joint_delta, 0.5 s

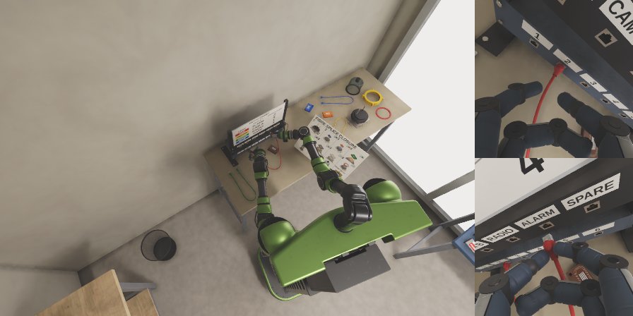R joints 5 32 61 71 -70 60, 787 -124 1016, 62 35 -70, 8 -92 -39, 0, tips 0 -14 147, 12 8 143, -12 -22 97. L joints -17 17 80 -164 29 -50, 727 50 969, 60 10 -79, 58 -73 36, 0, tips 0 13 146, 12 -21 147, -12 22 97. Torso joints 728. Base. Camera -32 371 2552, 43 -11 -89, -34 -94 -5

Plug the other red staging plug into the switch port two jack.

R497519466503510480501t500514495i500478487m500500499 L500500499500499500500t500500499i500501500m500500500 B500500500
